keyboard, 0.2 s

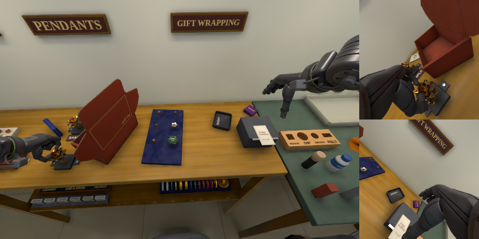R 275 307 332, 0 100 0, -9 0 100, 81, tips 13 -10 103, 18 89 104, 3 90 105, -11 90 102, -24 88 86. L -441 491 268, 0 100 -1, -18 -1 -98, 11, tips 14 -23 90, 14 -56 91, 6 -37 61, -8 -34 53, -18 -33 48. Base. Camera 564, 0 76 65, 100 0 0

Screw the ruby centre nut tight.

L> s1 q17 ring 0 0 1 little 0 1 1
